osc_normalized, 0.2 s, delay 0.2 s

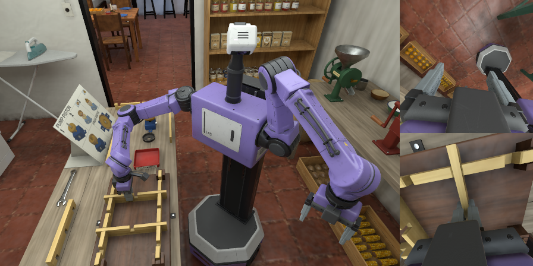R 507 -187 63, 0 0 -100, -70 -72 0, 11. L 313 477 299, 0 0 -100, 0 -100 0, 94. Base. Camera 794 446 898, -60 -51 -62, -64 77 0

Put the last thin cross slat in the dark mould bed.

[0.000, 0.000, 0.000, 0.000, 0.000, 0.000, 0.23, 0.000, 0.000, 0.000, 0.000, 0.000, 0.000, -1.00, 0.000, 0.000, 0.000]
